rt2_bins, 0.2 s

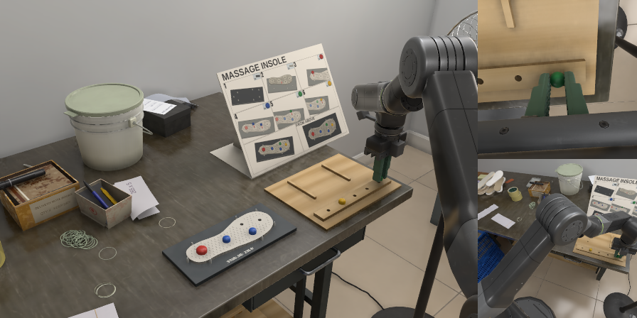R 690 -284 790, 0 0 -100, 30 -96 0, 16. Base. Camera -170 473 1473, 80 -33 -51, -38 -93 0

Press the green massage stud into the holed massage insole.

0 127 135 146 128 128 128 255 128 128 128
